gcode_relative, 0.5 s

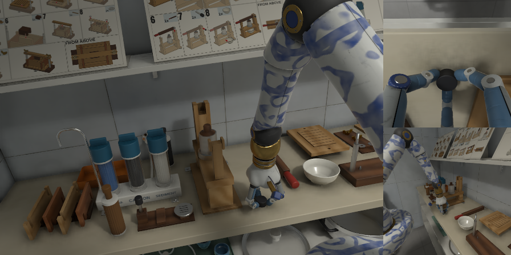R 480 76 15, 15 -2 -99, 55 83 7, 27, tips 0 -22 145, 18 11 145, -18 11 145. Camera -132 354 585, 89 -14 -43, -20 -97 -11

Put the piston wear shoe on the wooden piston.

G91 G1 X4.2 Y-0.3 Z29.5 A0.0 B0.0 C0.0 S11.9
M100 (thumb) 0.0 -0.9 0.7
M100 (index) 1.7 0.7 1.6
M100 (middle) -1.5 0.5 1.0
